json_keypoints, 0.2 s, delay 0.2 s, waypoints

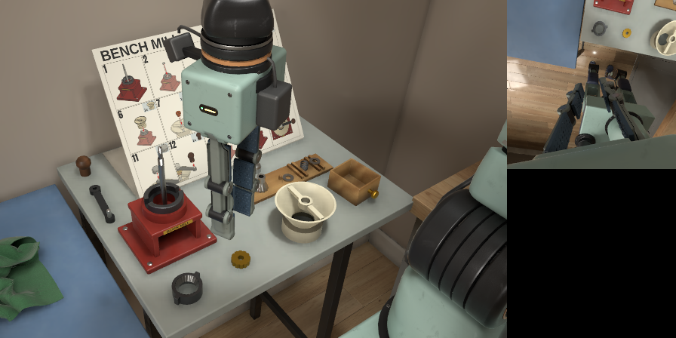R 229 172 293, -1 0 -100, 46 -89 -1, 33. Base. Camera -117 405 679, 63 -47 -62, -57 -82 5
{"arm": {"points": [230.4, 172.3, 413.4, 216.7, 196.0, 293.6, 241.0, 148.7, 293.3]}, "base": [0.0, 0.0, 0.000]}

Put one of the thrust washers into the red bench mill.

{"arm": {"points": [284.3, 107.5, 369.4, 267.4, 127.7, 249.3, 300.1, 85.8, 249.4]}, "base": [0.2, 0.3, 0.000]}
